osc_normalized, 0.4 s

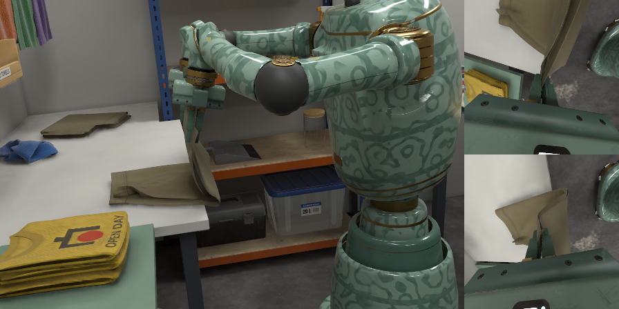R 540 -114 949, 24 1 -97, -97 0 -24, 5. L 537 104 952, 24 0 -97, -97 -1 -24, 5. Base. Camera 580 1164 1243, -12 -94 -31, -99 15 -8

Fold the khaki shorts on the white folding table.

[0.000, 0.000, 0.000, 0.000, 0.000, 0.000, 1.00, 0.000, 0.000, 0.000, 0.000, 0.000, 0.000, 0.93, 0.207, 0.000, -0.002]
